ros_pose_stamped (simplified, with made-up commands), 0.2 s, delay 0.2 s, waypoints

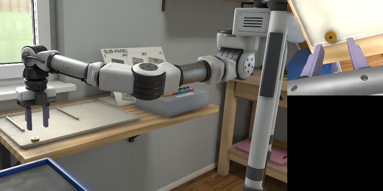R 770 380 68, 2 0 -100, -37 -93 -1, 42. Base. Camera 58 1035 407, 44 -87 -24, -89 -46 4
pose: {position: {x: 0.7702, y: 0.3804, z: 0.0680}, orientation: {x: -0.982, y: 0.190, z: -0.007, w: 0.004}}
gripper: {position: 0.0425}
base: {forward: 0.0000, left: 0.0000, turn_left: 0.000}

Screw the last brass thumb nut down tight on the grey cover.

pose: {position: {x: 0.7742, y: 0.3892, z: 0.0610}, orientation: {x: -0.988, y: 0.155, z: 0.006, w: -0.002}}
base: {forward: 0.0006, left: -0.0001, turn_left: 0.000}
